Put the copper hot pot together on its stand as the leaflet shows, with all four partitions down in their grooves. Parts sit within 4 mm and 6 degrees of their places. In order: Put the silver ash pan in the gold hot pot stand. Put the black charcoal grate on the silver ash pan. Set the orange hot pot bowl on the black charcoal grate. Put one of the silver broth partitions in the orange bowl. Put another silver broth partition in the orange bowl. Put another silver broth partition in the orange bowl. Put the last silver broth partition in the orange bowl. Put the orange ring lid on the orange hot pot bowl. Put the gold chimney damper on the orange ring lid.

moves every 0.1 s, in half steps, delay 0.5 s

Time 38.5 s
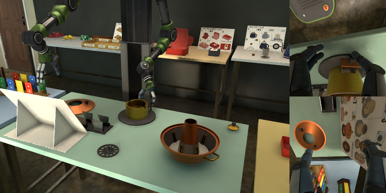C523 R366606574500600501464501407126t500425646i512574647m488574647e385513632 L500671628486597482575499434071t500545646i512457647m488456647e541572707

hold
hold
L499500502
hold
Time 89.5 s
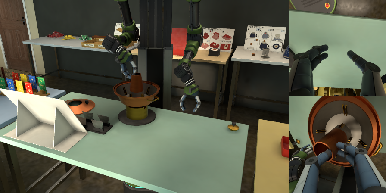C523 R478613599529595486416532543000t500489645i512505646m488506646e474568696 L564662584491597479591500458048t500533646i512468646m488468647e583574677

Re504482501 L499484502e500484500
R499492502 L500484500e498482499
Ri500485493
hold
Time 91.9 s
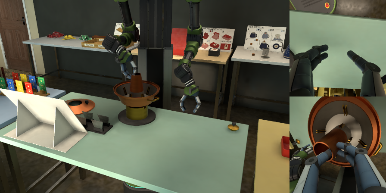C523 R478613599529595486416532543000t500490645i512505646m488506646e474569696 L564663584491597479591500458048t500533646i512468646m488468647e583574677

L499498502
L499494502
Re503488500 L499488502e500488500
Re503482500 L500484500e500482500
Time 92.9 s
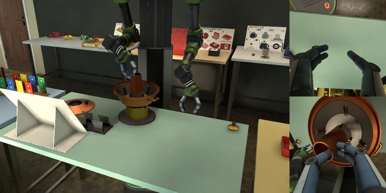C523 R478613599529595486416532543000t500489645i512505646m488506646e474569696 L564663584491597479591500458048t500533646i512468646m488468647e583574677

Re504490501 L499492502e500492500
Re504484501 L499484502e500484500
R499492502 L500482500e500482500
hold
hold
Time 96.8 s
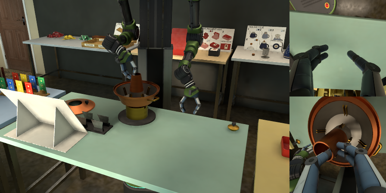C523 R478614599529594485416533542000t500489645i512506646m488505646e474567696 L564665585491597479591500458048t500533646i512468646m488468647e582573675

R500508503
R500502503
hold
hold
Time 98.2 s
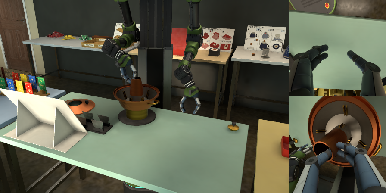C523 R478619598530594485414534539000t500489645i512505646m488505646e474569695 L564665585491597479591500458048t500533646i512468646m488468647e583574676

R493442490500502503500t500490500
R476444465503512510500t500496500i500508500
R456458435504526515500
R427488404509546519500
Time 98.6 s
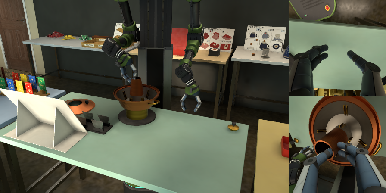C523 R478618598530594484415534539007t500485645i512509646m488509646e475569695 L566664591491597479591500458048t500533646i512468646m488468647e585571681

R404520387515566516500
R386556388525582506500
R375584403534592495500
R370598417538594479500
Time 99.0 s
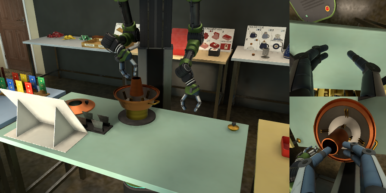C523 R477610597529594484415533541030t500475645i512521646m488522646e474570694 L566664591491597479591500458048t500533646i512468646m488468647e585571681

R367600427538594469500
R359590428535594463500
R351580429531592465500
R343580444525588476500
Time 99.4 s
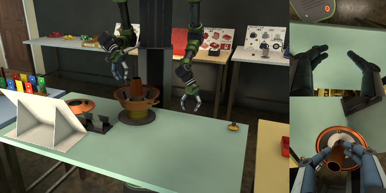C523 R463611580516598485429521568030t500476645i512522646m488523646e469576680 L566664591491597479591500458048t500533646i512468646m488468647e585571681

R343586464521582488500
R362594492517570500500
R388598514514556508500
R429588519510536510500
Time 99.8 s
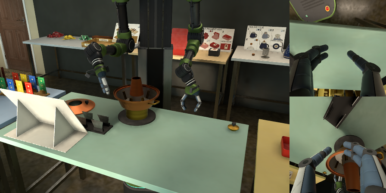C523 R442627567526597497476510597030t500476645i512522646m488523646e465581661 L566664591491597479591500458048t500533646i512468646m488468647e585571681

R463572517507520508500
R487544510
hold
hold
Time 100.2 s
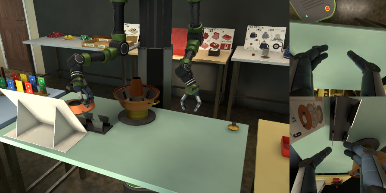C523 R417640559535594495523496597030t500476645i512522646m488523646e455582646 L566664590491597480591500458048t500533646i512468646m488468647e585571681

R500502503
hold
hold
hold
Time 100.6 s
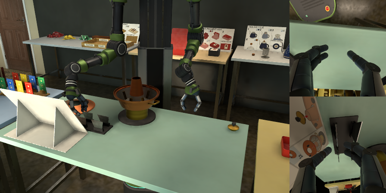C523 R408653561531595494539493592030t500476645i512522646m488523646e453582644 L566664591491597479591500458048t500533646i512468646m488468647e585571681

hold
R503500500
hold
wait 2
R499510504t500504500i500497500m500496500
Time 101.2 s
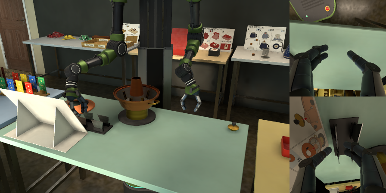C523 R407654561530595494539493592030t500476645i512522646m488523646e453582644 L566664591491597479591500458048t500533646i512468646m488468647e585571681

R496522505t500505500i500496500
R496536505499502502500t500505500m500496500
R498542503t500505500i500496500m500495500
R499542502t500505500i500496500
R500534503t500505500i500496500m500495500
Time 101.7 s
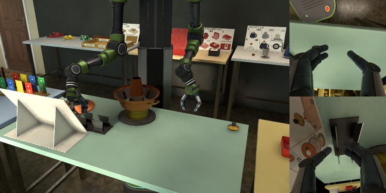C523 R408654561530595494539493592030t500476645i512522646m488523646e453582644 L566664591491597479591500458048t500533646i512468646m488468647e585571681

R500522503t500505500i500496500m500495500
Rt500505500i500496500m500495500
Rt500505500i500496500m500495500
Rt500505500i500496500m500495500
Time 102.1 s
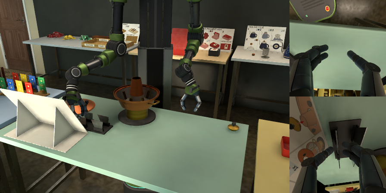C523 R407661562530595494540494591018t500483645i512517646m488517646e452582643 L566664591491597479591500458048t500533646i512468646m488468647e585571681

Rt500505500i500496500m500495500
Rt500505500i500496500m500495500
Rt500500499i500496500m500500499
Rt500499499i500495500m500500499
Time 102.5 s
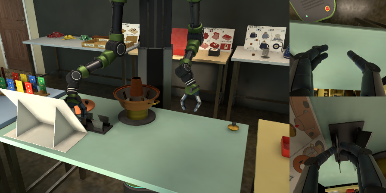C523 R407664562530595494540494591007t500489645i512513646m488512646e452581642 L566664591491597479591500458048t500533646i512468646m488468647e585571681

R502490501t500505498i500498499m500496498
R500474500t500510496i500496498m500492498
R505448496498496499500t500514495i500495497m500490497
R514420491496490499500t500512495i500493496
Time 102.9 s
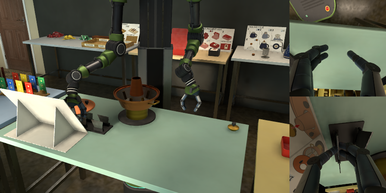C523 R407664562530595494540494591000t500492646i512509647m488509647e452581642 L566664591491597479591500458048t500533646i512468646m488468647e585571681

R533394485493478500500t500511495i500492496
R557372483491466498500
R586366489493456500500
R608370502496448499500
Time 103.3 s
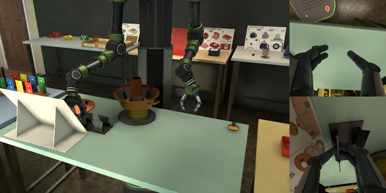C523 R407662562530595494540494591000t500493645i512509647m488508647e452582643 L566664591491597479591500458048t500533646i512468646m488468647e585571681

R626384521500442500500
R639402541505438504500
R649420551507436508500
R654432551503432512500
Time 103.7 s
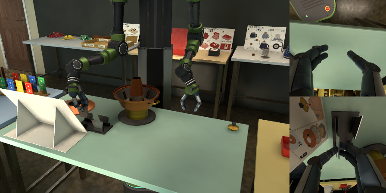C523 R413645559530595494528497596000t500494645i512509646m488508647e455582645 L566664591491597479591500458048t500533646i512468646m488468647e585571681

R656450548502422511500
R656470548501410506500
R644500554506406499500t500509496m500490496
R620528559512410494500
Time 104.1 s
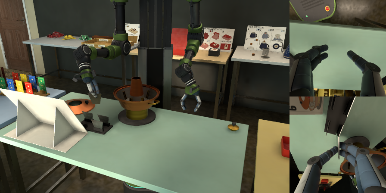C523 R436625564528596505492497600000t500494645i512509646m488508647e460582653 L566664591491597479591500458048t500533646i512468646m488468647e585571681

R586548556515430493500
R549558538512456494500
R522550521
hold
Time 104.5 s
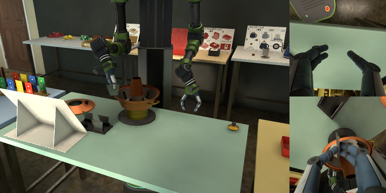C523 R458618571518597515454495589000t500494645i512509646m488508647e461582659 L566664591491597479591500458048t500533646i512468646m488468647e585571681

R502512504501498498500
hold
hold
hold
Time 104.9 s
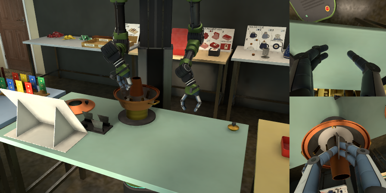C523 R472626580512595528424491564000t500493645i512509646m488508647e459581661 L566664591491597479591500458048t500533646i512468646m488468647e585571681

R500506500501498498500
R502512501501496498500
R503520500502494497500
R503524500502494497500
R503528500m500489495
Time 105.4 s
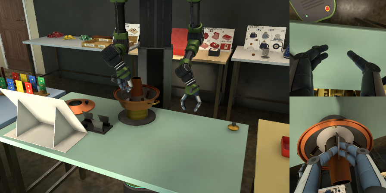C523 R472628580512595528423491564000t500493645i512509646m488508647e459581661 L566664591491597479591500458048t500533646i512468646m488468647e585571681

R502530501
R500532503498498499500
R502532504
R502534504
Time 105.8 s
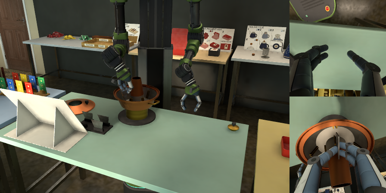C523 R472630580513595530422491562000t500493645i512509646m488508647e459581660 L566664591491597479591500458048t500533646i512468646m488468647e585571681

R502532504500500500500
R500530503
R500526503
R502518501
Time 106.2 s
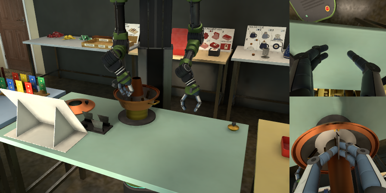C523 R473635580513594530421492560000t500493645i512509646m488508647e459582659 L566664591491597479591500458048t500533646i512468646m488468647e585571681

hold
hold
hold
R499498502t500506497i500494497m500492496
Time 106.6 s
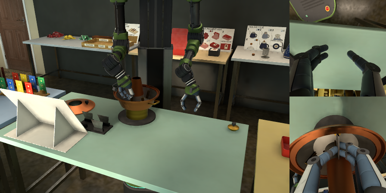C523 R473641580513594531421492560000t500493645i512509646m488508647e459582660 L566664591491597479591500458048t500533646i512468646m488468647e585571681

R499494502t500502499i500498499m500497499
R500484500t500499500i500501500m500501500
R500472500t500498500i500502500m500503500
R500454497t500497500i500503500m500504500
R497440490497500498500t500496500i500504500m500504500
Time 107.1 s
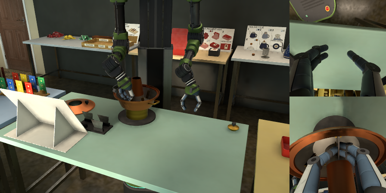C523 R473643580513594530421492560000t500493645i512509646m488508647e459581660 L566664591491597479591500458048t500533646i512468646m488468647e585571681

R492426464488504496500t500487500i500512500m500511500
R485420439480506493500t500487500m500512500
R480424426476508492500t500489500
R481436431478506493500m500505500
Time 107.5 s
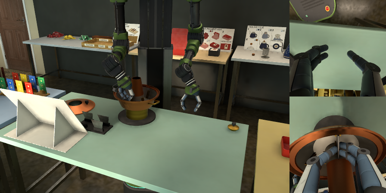C523 R473640580513594530421492560003t500491646i512511646m488510647e459581660 L566664591491597479591500458048t500533646i512468646m488468647e585571681

R487458453
hold
R498492493
hold
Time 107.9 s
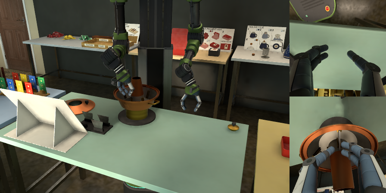C523 R472628574516596523422498562024t500479646i512521646m488520647e459582656 L566664591491597479591500458048t500533646i512468646m488468647e585571681

hold
hold
B500503502
B499512506
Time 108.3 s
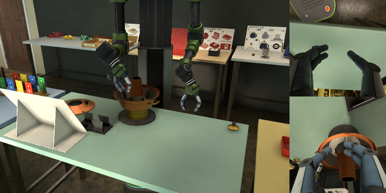C523 R470622566519597515423505564030t500476646i512523646m488523647e459582653 L566664591491597479591500458048t500533646i512468646m488468647e585571681

B497525512
B495539519
R515496503499500502500 B493550525
B492557529
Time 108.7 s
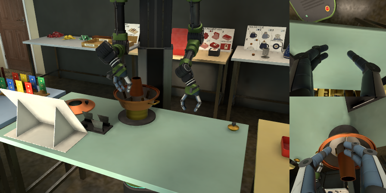C523 R470621566519597515423505564030t500476646i512523646m488523647e459582653 L566664591491597479591500458048t500533646i512468646m488468647e585571681

B492561530
B492561531
B492558529
B493551526
